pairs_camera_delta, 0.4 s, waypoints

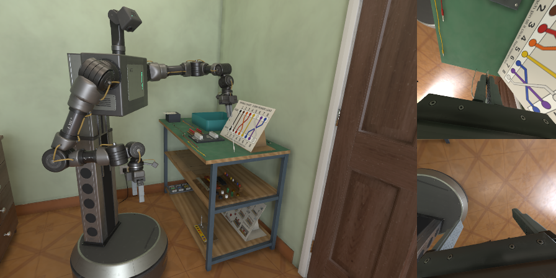R -316 254 1075, 5 100 9, 51 5 -86, 110. L 132 -146 1486, 11 99 0, 89 -10 45, 5. Base. Camera 1265, 5 -96 -28

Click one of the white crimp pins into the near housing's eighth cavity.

R: position x=+0 y=+0 z=+0 rotation rx=+0.0 ry=+0.0 rz=+0.0 | L: position x=-17 y=+0 z=+21 rotation rx=+3.1 ry=+0.6 rz=+2.3 grip=-5 | base forward=+0 left=+0 turn_left=+0.0
